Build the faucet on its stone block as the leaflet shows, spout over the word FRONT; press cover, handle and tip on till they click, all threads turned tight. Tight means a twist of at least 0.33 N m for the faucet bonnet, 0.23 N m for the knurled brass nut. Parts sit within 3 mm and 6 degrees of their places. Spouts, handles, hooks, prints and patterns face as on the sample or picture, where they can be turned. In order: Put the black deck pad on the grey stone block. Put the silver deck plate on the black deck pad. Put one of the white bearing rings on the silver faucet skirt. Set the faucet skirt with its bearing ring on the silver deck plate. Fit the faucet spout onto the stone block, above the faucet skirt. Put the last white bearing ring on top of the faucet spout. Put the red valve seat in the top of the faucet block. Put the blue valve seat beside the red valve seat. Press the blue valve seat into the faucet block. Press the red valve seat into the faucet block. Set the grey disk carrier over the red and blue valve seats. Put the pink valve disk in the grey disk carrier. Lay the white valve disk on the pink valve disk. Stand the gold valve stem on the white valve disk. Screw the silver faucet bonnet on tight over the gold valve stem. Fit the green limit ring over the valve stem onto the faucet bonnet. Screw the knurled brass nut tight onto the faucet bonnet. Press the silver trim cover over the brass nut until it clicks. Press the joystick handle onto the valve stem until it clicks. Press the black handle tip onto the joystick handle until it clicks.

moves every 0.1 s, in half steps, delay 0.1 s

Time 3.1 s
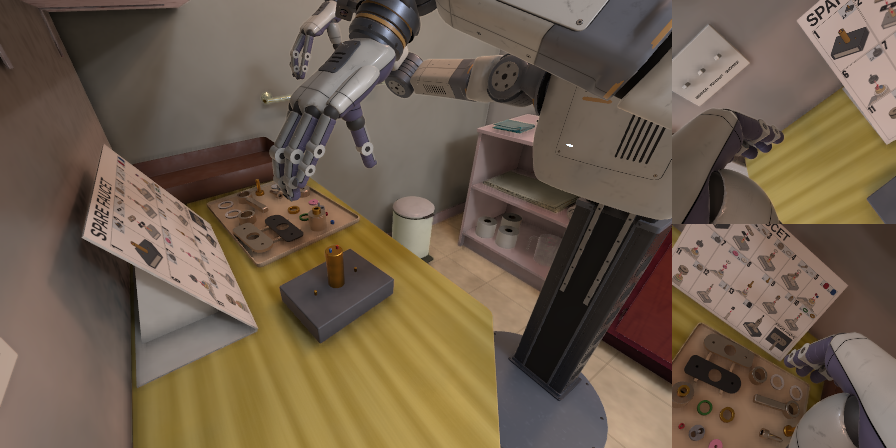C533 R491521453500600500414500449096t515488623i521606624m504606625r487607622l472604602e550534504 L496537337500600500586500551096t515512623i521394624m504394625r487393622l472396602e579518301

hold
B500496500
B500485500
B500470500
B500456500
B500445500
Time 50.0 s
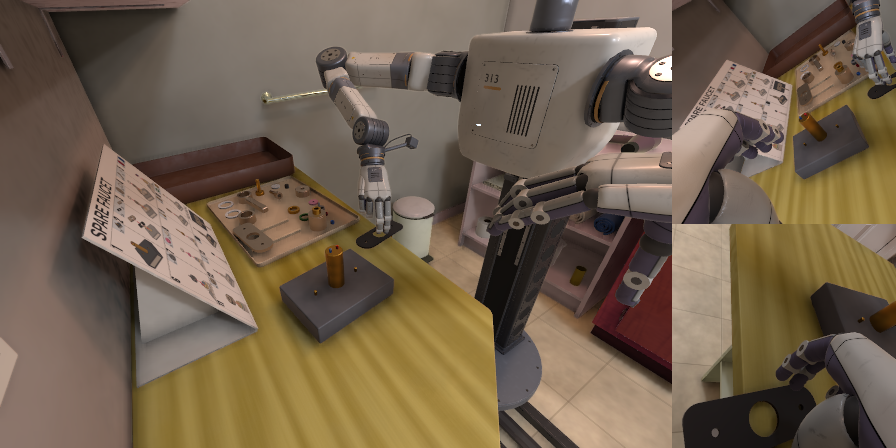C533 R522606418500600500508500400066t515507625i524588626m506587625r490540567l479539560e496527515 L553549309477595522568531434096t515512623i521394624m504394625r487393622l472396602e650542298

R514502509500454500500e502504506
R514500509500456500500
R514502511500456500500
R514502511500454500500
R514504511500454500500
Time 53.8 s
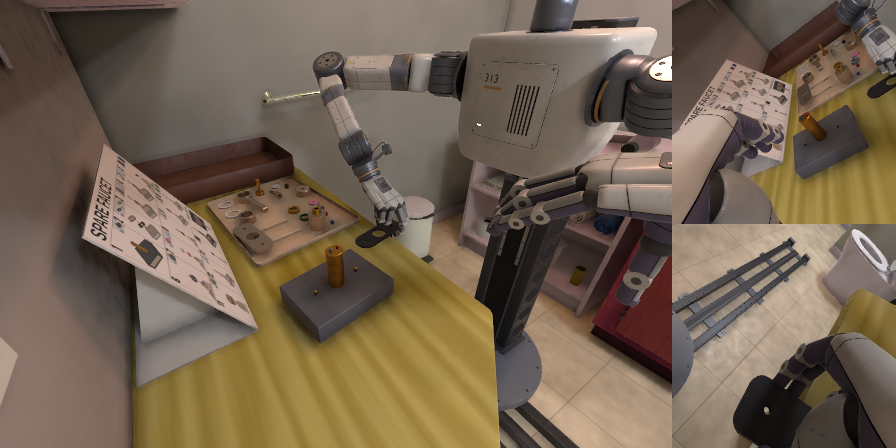C533 R528613422500600500567500425049t515514624i524578625m506578625r490541558l479541553e494530510 L553549309478595522568531434096t515512623i521394624m504394625r487393622l472396602e650542298

R477470483
R465474475r499501499
R459478474
R461484474
R467486477
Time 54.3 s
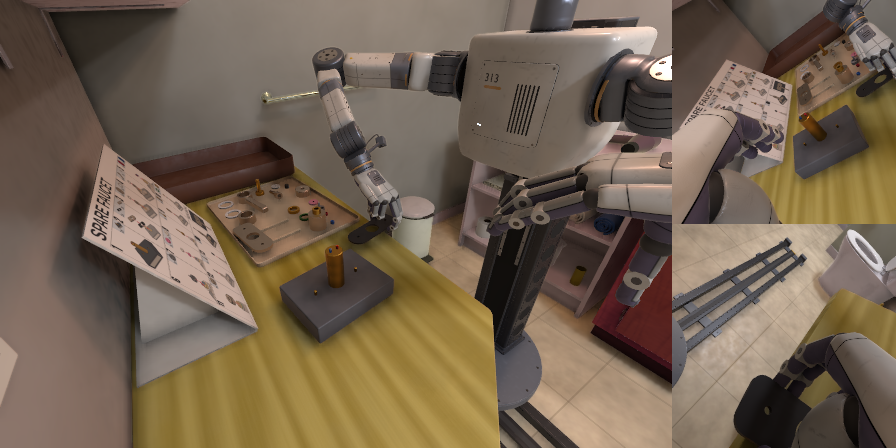C533 R523607418500600500567500425049t515514624i524578625m506578625r490542556l478541551e494527509 L553549309478595522568531434096t515512623i521394624m504394625r487393622l472396602e650542298

R479492485
R490496494
hold
R500500500
hold
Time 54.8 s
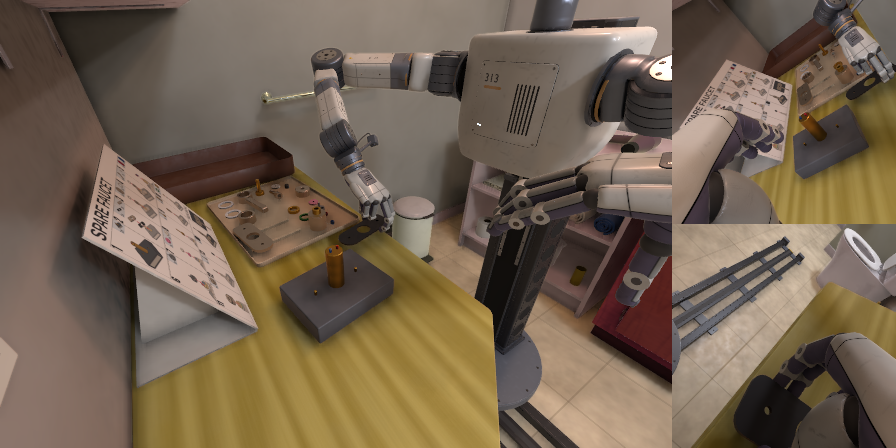C533 R518605415500600500567500425049t515514624i524578625m506578625r490542556l478541551e493527507 L553549309477595522568531434096t515512623i521394624m504394625r487393622l472396602e650542298

R500488500500502500500
R500466500500506500500e504478510
R490452498500516500500 Le500502500
R474456499500528500500
R458472500500538500500e515482527
R448480498500544500500e513480523
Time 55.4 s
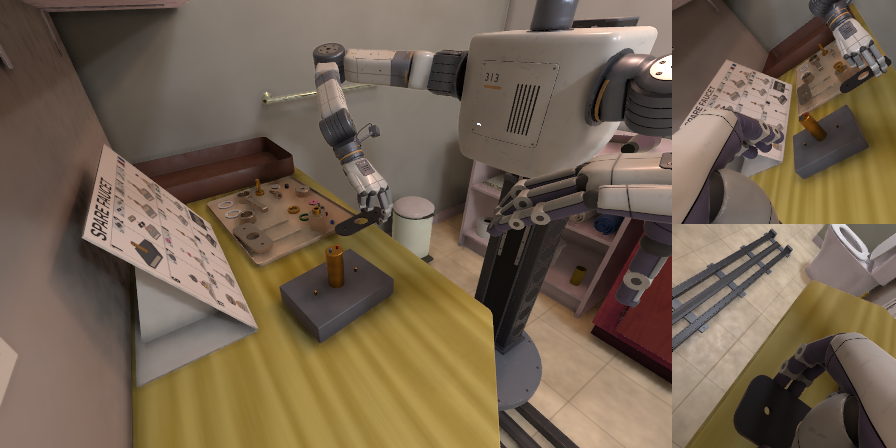C533 R516598415500600500559500419049t515514624i524578625m506578625r490542556l478541551e494524510 L553550309478595522568531434096t515512623i521394624m504394625r487393622l472396602e650542298

R444490496500544502500e511482522
R444492496500544502500e509486516
R444496496500544502500e506488510
R444496496500546502500e506488510
R442498496500544502500e504496510
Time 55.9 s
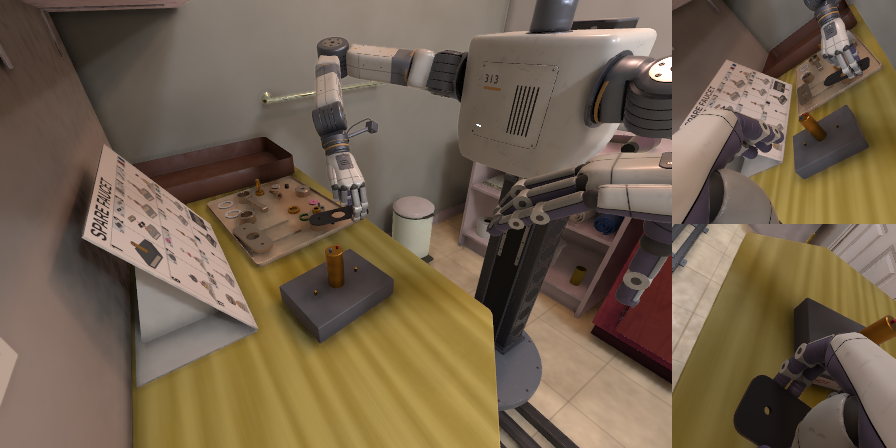C533 R503595415499600500527501404049t515514624i524578625m506578625r490542556l478541551e497520514 L553549309477595522568531434096t515512623i521394624m504394625r487393622l472396602e650542298

R444498498500544502500e504508512
R444496496500544502500
R444500498500544502500
R442496496500544502500
R442498496500546502500
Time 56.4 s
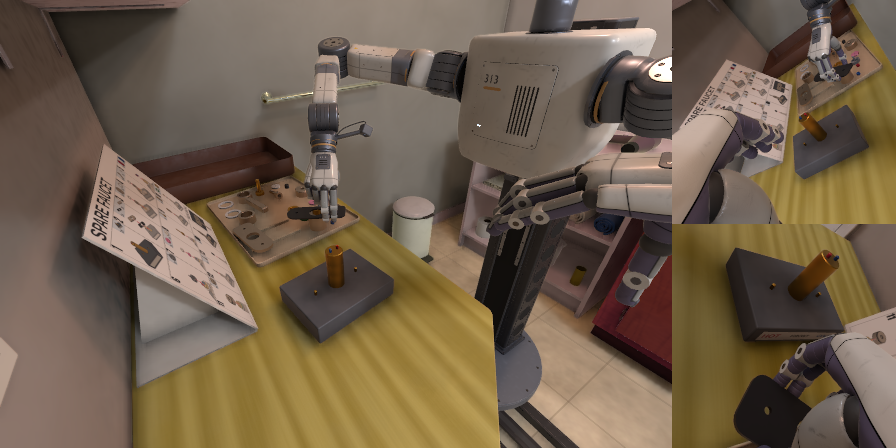C533 R490595414498600501491501400049t515514624i524578625m506578625r490542556l478541551e497520515 L553549309478595522568531434096t515512623i521394624m504394625r487393622l472396602e650543298

R444498496500546502500
R444498496500544502500
R446500496500544502500
R446502496500544502500
R446510496500546502500e487502473
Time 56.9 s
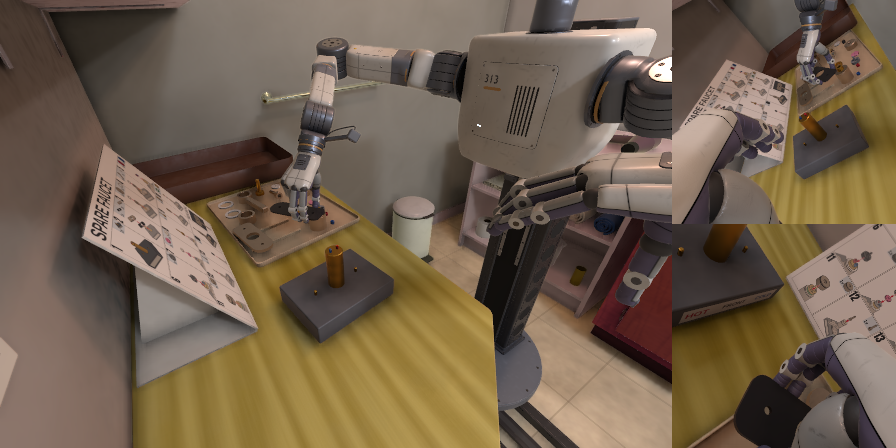C533 R476594413498600502456501410049t515514624i524578625m506578625r490542556l478541551e496521513 L553549309478595522568531434096t515512623i521394624m504394625r487393622l472396602e650543298

R448516498502544500500
R460530498502544500500
R476544499502542502500
R492554498500534502500
R498560500
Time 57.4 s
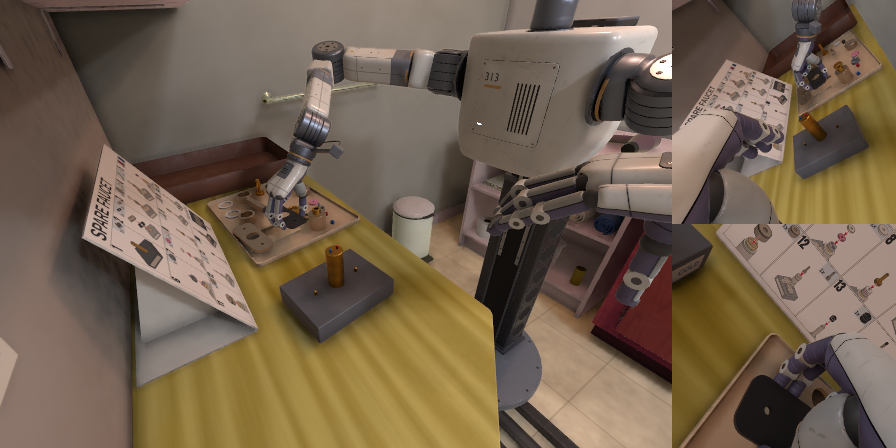C533 R466600413498600504427501432049t515514624i524578625m506578625r490542556l478541551e493523506 L553549309478595522568531434096t515512623i521394624m504394625r487393622l472396602e650542298

R500550502
hold
R500508500500500500500
Re500494498
Rt500523496i500489499r500501500 Le500504500
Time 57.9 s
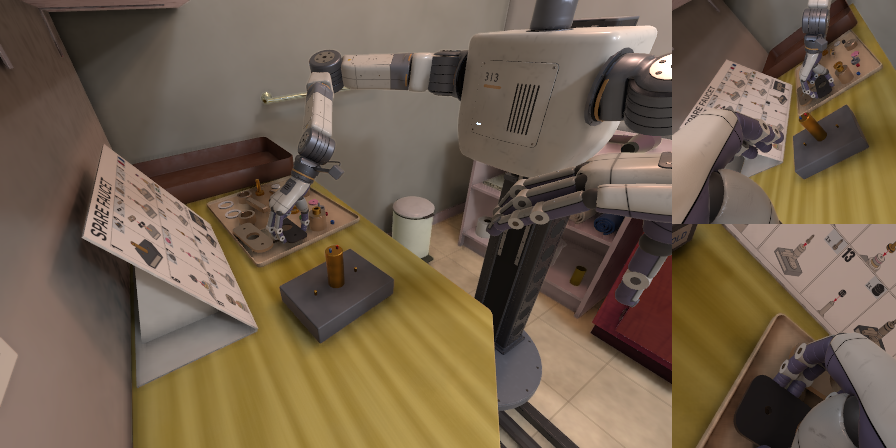C533 R465609413498600503421501438049t515514624i524578625m506578625r490542556l478541551e492528503 L553549309478595522568531434096t515512623i521394624m504394625r487393622l472396602e650542298

hold
hold
R502506502
R500510500500502500500
R500514500
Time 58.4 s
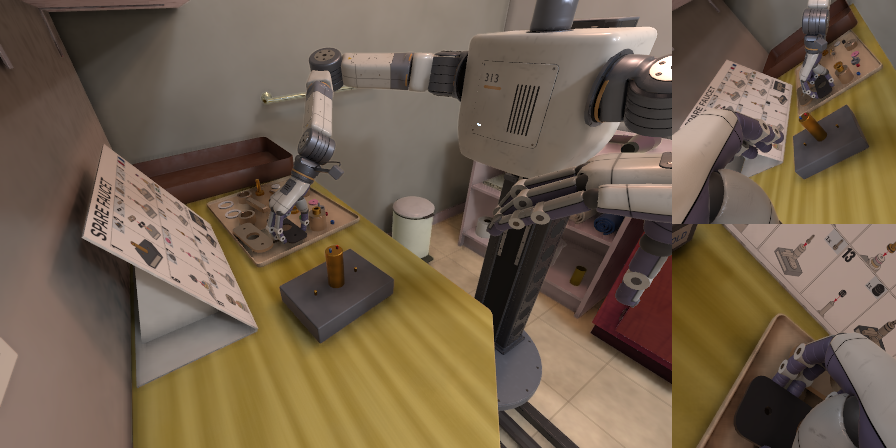C533 R465609413498600504421501438049t514514624i525577626m506578625r490543556l478541551e491527503 L553549309477595522568531434096t515512623i521394624m504394625r487393622l472396602e650542298

R500512500498502500500
R500508502t502522496i499490499
hold
hold
hold
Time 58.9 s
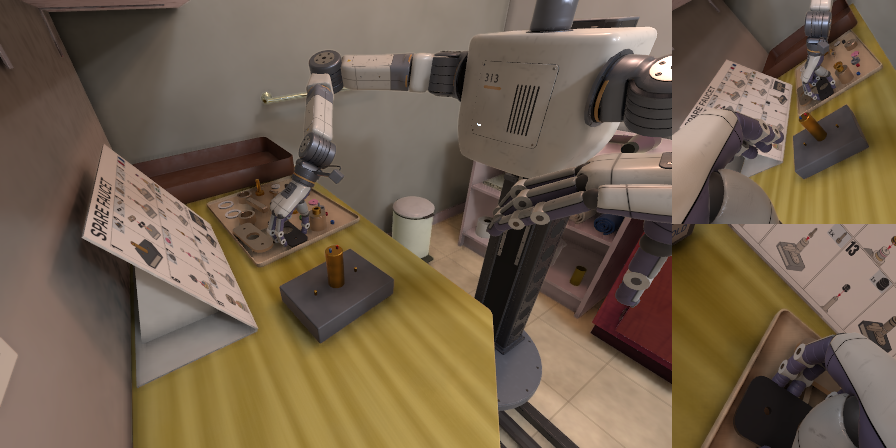C533 R465611413498600503421500439049t514514624i525578626m506578625r490543556l478541551e491529503 L553549309478595522568531434096t515512623i521394624m504394625r487393622l472396602e650542298

Rt501516498i499493499m500491498
Rt500505500i500497500m500497500
Rt500499500i500501500m500501500
Rt500497500i500503500m500503500
Rt500496500i500505500m500505500
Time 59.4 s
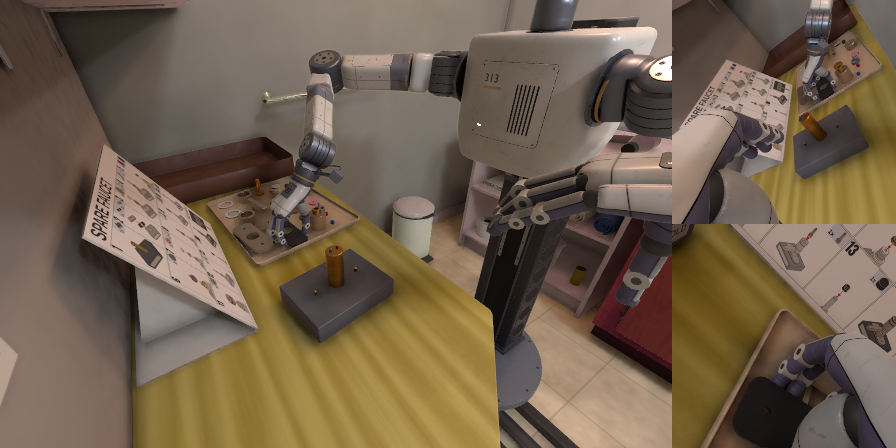C533 R465611413498600503421500439051t514512625i525578626m506578626r490543556l478541551e491529503 L553549309477595522568531434096t515512623i521394624m504394625r487393622l472396602e650542298

Rt501495500i500506500m500506500r500499502l500500503
Rt501498500m500504500r500498506l500499503
Ri499502500r500499504l501498506
Rt500501500l500499503
Rr500500502l500500503
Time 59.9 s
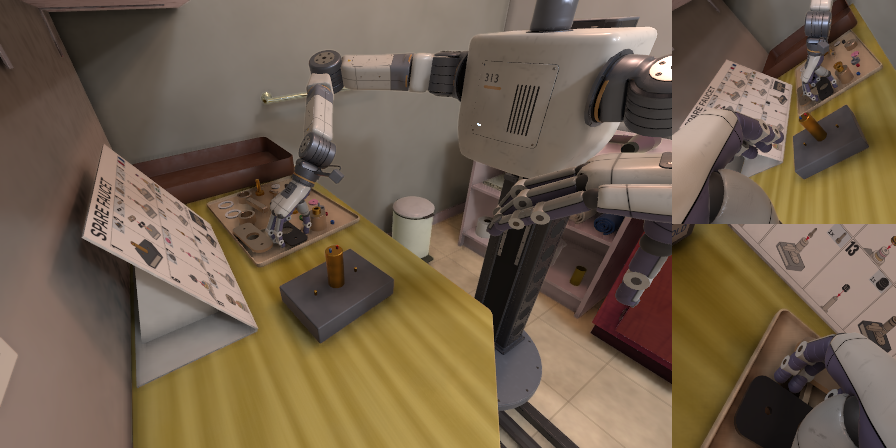C533 R465611413498600503421500439062t515508625i524585626m506585626r490541561l478540556e491529503 L553549309477595522568531434096t515512623i521394624m504394625r487393622l472396602e650542298

R500498500l500500502
R498484502r500500502
R494472506r500500502
R487472519498500500500r500500502l501500501
R479482529r500500502
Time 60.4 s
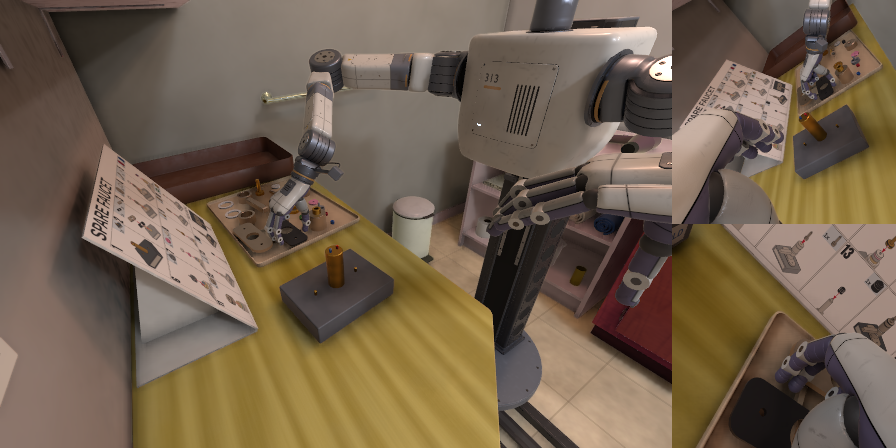C533 R465609413498600503421500439061t515509625i524585626m506585626r490541563l478540558e492527504 L553549309478595522568531434096t515512623i521394624m504394625r487393622l472396602e650542298

R472492537498500498500
R470500537r500499501l500499501
R475512531498500498500r500499501
R483520523
R493524512
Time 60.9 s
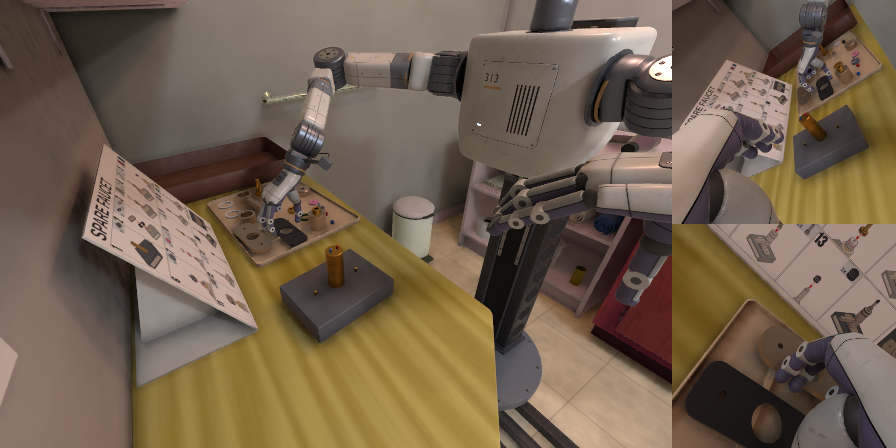C533 R459607421499600501421500439061t515509625i524585626m506585626r490540566l479539560e494527511 L553549309477595522568531434096t515512623i521394624m504394625r487393622l472396602e650542298

R496522506
R498514500498500500500
hold
R500500500
hold
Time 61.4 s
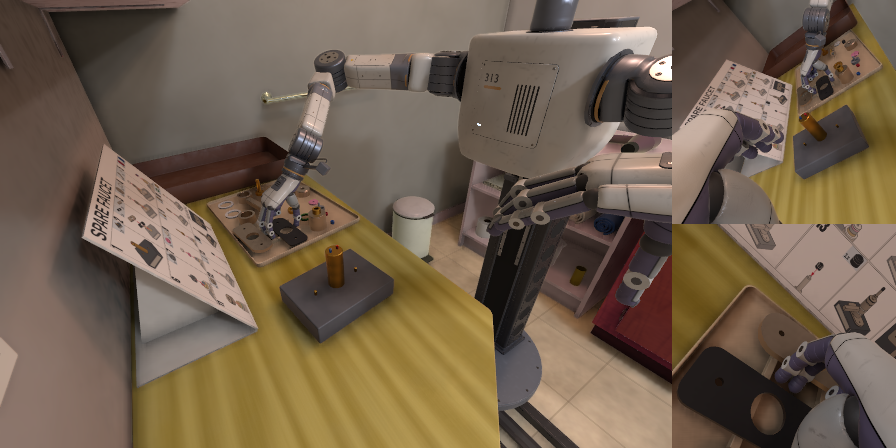C533 R458611422499600500421499439061t515509625i524585626m506585626r490540566l478539560e495529512 L553549309477595522568531434096t515512623i521394624m504394625r487393622l472396602e650542298

hold
Rt500511500i500490500m500488500
hold
Rt500510500i500490500m500494500
Rt500503499i500500499m500499499
Rt501511498i499498499m500496498r500501498l501501498
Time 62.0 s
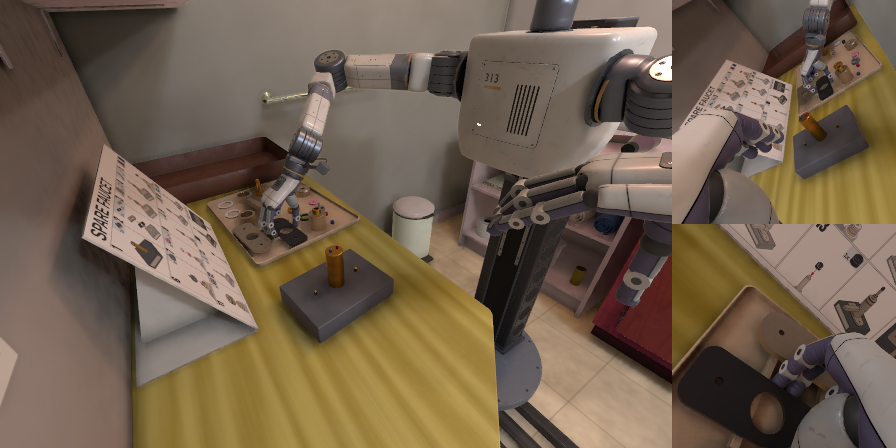C533 R458611422499600500421499439051t515513625i524578626m506578626r490540566l478539560e495529512 L553549309477595522568531434096t515512623i521394624m504394625r487393622l472396602e650542298

Rt502519497i499494498m500492497r500500497
Ri499492499m500491497r500500497l501500497
Rt501519497i500490499m500488498r500500497l501500497
Rr500500497
Rm499489498r500500497l500500498
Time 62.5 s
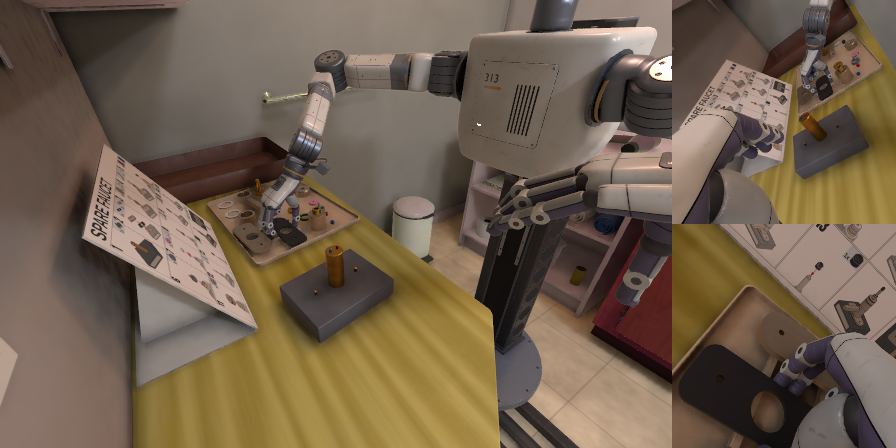C533 R458611422499600500421500439049t515514624i524578625m507578625r490540562l479539556e495529512 L553549309477595522568531434096t515512623i521394624m504394625r487393622l472396602e650542298

Rt501520497i499491499r500500497l500500498
R500496500
R500478500r500501497l500501498
R502458498500496500500e504474506
R509444484500482500500
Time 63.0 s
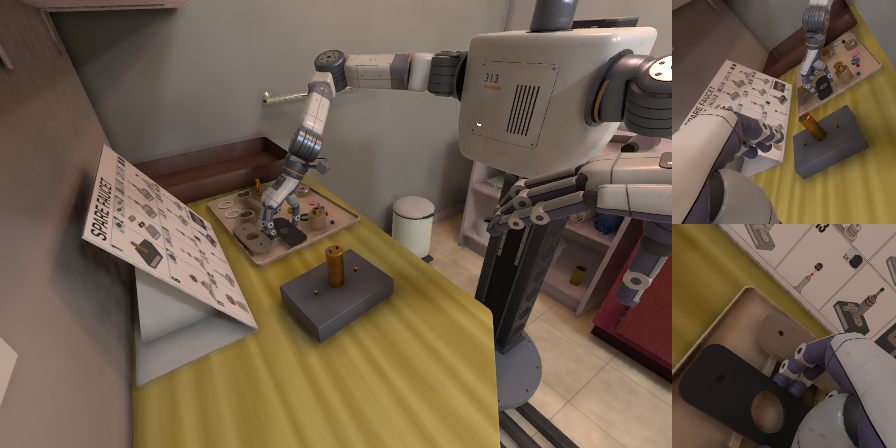C533 R458610422499600500421500439049t515514624i524578625m506578626r490540558l479540553e495529512 L553549309478595522568531434096t515512623i521394624m504394625r487393622l472396602e650542298

R517444467500468500500r499501499l500501499
R526450451502460500500
R530460445502458498500
R534466441500458498500t500520497r500502499l500501499
R533468437498456500500
